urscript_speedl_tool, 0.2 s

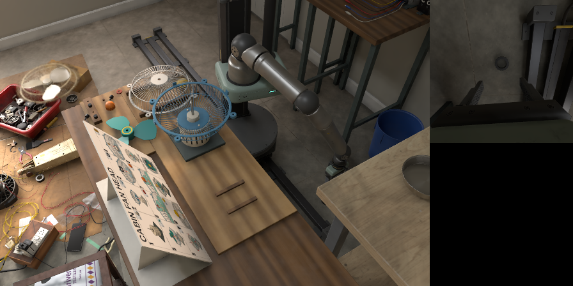R 536 1607 1121, 0 100 0, -84 0 -55, 80. Base. Camera 1797, -3 76 65, 100 4 0

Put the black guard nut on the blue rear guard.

speedl(in_tool([-0.001, 0.000, 0.080, 0.00, 0.00, 0.00]), a=5)
rq_move(69)
set_base([0.000, 0.000, 0.00])
